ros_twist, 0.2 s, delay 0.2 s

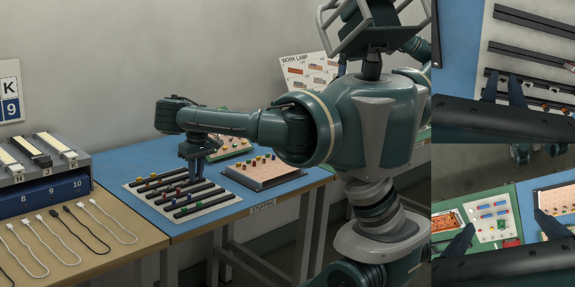R 311 -332 309, 0 0 -100, 0 100 0, 110. L 497 171 24, 0 0 -100, 0 100 0, 19. Base. Camera -688 1099 732, 71 -60 -37, -64 -77 3

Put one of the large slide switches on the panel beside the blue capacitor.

right_twist: {linear: {x: 0.000, y: 0.000, z: 0.000}, angular: {x: 0.00, y: 0.00, z: 0.00}}
right_gripper: {position: 0.110}
left_twist: {linear: {x: -0.008, y: -0.033, z: 0.113}, angular: {x: 0.00, y: 0.00, z: 0.00}}
left_gripper: {position: 0.017}
cmd_vel: {linear: {x: 0.000, y: 0.000}, angular: {z: 0.00}}
